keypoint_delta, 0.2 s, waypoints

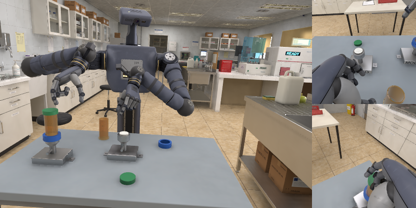R -297 185 736, 29 87 -40, -81 0 -59, 47, tips 15 5 123, 15 89 124, 6 43 74, -10 40 66, -21 39 59. L -150 270 937, -47 86 -20, -38 1 93, 34, tips 15 -13 124, 16 -81 125, 6 -44 74, -10 -40 66, -21 -39 60. Base. Camera 408, 1 24 97, 100 -5 0

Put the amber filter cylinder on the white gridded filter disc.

R463477493499500493486500497t500500499i500500500m500500500r500500500l500500499 L474516506499499504491500511t500499500i500500500m500500500r500500500l501500500 B500500500
